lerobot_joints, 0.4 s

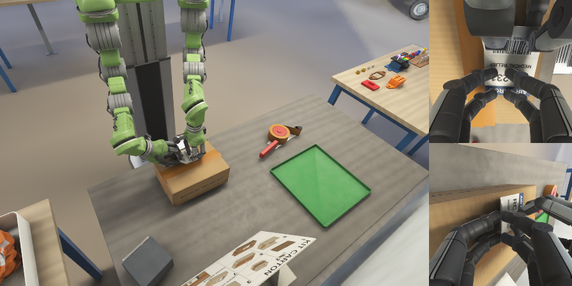R joints 13 -7 57 61 109 -147 -23, 503 -114 132, 2 72 -69, 2 69 72, 0, tips 18 -4 146, 18 7 146, -18 6 145, -18 -5 145. L joints -29 8 73 25 50 -134 77, 519 -41 121, 1 0 -100, -100 3 -1, 9, tips 19 13 146, 18 -12 146, -18 -12 147, -18 13 146. Torso joints 654. Base. Camera 1091 -369 910, -54 41 -73, 54 84 7
{"right_j1.pos": 13.1, "right_j2.pos": -7.1, "right_j3.pos": 57.0, "right_j4.pos": 60.8, "right_j5.pos": 109.2, "right_j6.pos": -147.2, "right_j7.pos": -22.7, "right_grip.pos": 0, "right_thumb_x.pos": 18.5, "right_thumb_y.pos": -4.4, "right_thumb_z.pos": 145.9, "right_index_x.pos": 18.4, "right_index_y.pos": 6.8, "right_index_z.pos": 145.9, "right_middle_x.pos": -18.4, "right_middle_y.pos": 6.1, "right_middle_z.pos": 145.5, "right_ring_x.pos": -18.4, "right_ring_y.pos": -5.4, "right_ring_z.pos": 145.1, "left_j1.pos": -28.6, "left_j2.pos": 7.5, "left_j3.pos": 73.3, "left_j4.pos": 25.5, "left_j5.pos": 49.6, "left_j6.pos": -134.0, "left_j7.pos": 76.7, "left_grip.pos": 7, "left_thumb_x.pos": 18.6, "left_thumb_y.pos": 12.9, "left_thumb_z.pos": 145.9, "left_index_x.pos": 18.4, "left_index_y.pos": -11.8, "left_index_z.pos": 146.1, "left_middle_x.pos": -18.4, "left_middle_y.pos": -12.0, "left_middle_z.pos": 146.5, "left_ring_x.pos": -18.4, "left_ring_y.pos": 12.6, "left_ring_z.pos": 146.4, "t1.pos": 653.7, "forward.pos": 0.0, "left.pos": 0.0, "turn_left.pos": 0.0}

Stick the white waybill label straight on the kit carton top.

{"right_j1.pos": 13.1, "right_j2.pos": -6.5, "right_j3.pos": 56.8, "right_j4.pos": 60.2, "right_j5.pos": 109.4, "right_j6.pos": -147.3, "right_j7.pos": -22.6, "right_grip.pos": 0, "right_thumb_x.pos": 18.4, "right_thumb_y.pos": -5.6, "right_thumb_z.pos": 145.9, "right_index_x.pos": 18.4, "right_index_y.pos": 8.8, "right_index_z.pos": 145.9, "right_middle_x.pos": -18.4, "right_middle_y.pos": 7.1, "right_middle_z.pos": 145.5, "right_ring_x.pos": -18.4, "right_ring_y.pos": -6.5, "right_ring_z.pos": 145.1, "left_j1.pos": -28.6, "left_j2.pos": 7.8, "left_j3.pos": 70.3, "left_j4.pos": 26.1, "left_j5.pos": 47.9, "left_j6.pos": -131.6, "left_j7.pos": 75.2, "left_grip.pos": 3, "left_thumb_x.pos": 18.6, "left_thumb_y.pos": 9.9, "left_thumb_z.pos": 144.8, "left_index_x.pos": 18.4, "left_index_y.pos": -6.8, "left_index_z.pos": 144.1, "left_middle_x.pos": -18.4, "left_middle_y.pos": -6.1, "left_middle_z.pos": 144.3, "left_ring_x.pos": -18.4, "left_ring_y.pos": 6.7, "left_ring_z.pos": 144.1, "t1.pos": 652.2, "forward.pos": 0.0, "left.pos": 0.0, "turn_left.pos": 0.0}
